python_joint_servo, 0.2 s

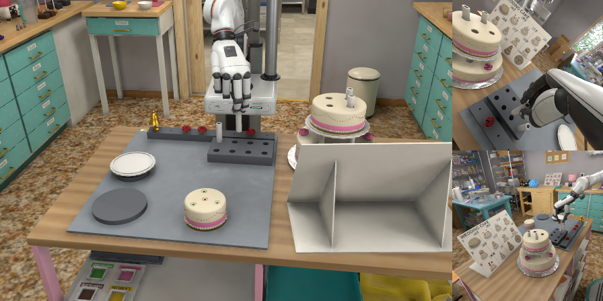R joints -1 -6 121 12 37 -44, 570 68 168, 0 0 -100, 94 33 0, 7, tips 22 51 176, 33 81 178, 9 78 178, -14 60 81, -31 59 73. Torso joints 460. Base. Camera 1763 181 694, -86 -11 -50, -12 99 -2
arm.servo_j([-0.009, -0.104, 2.108, 0.217, 0.640, -0.761])
arm.gripper.move(0.007)
arm.move_thumb(0.022, 0.051, 0.176)
arm.move_index(0.033, 0.081, 0.178)
arm.move_middle(0.009, 0.078, 0.178)
arm.move_ring(-0.014, 0.060, 0.081)
arm.move_little(-0.031, 0.059, 0.073)
torso.move(0.460)
base.move(0.000, 0.000, 0.000)

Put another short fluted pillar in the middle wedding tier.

arm.servo_j([-0.098, -0.104, 2.006, 0.061, 0.729, -0.588])
arm.gripper.move(0.000)
arm.move_thumb(0.022, 0.060, 0.174)
arm.move_index(0.032, 0.076, 0.177)
arm.move_middle(0.009, 0.073, 0.176)
arm.move_ring(-0.014, 0.061, 0.080)
arm.move_little(-0.030, 0.059, 0.072)
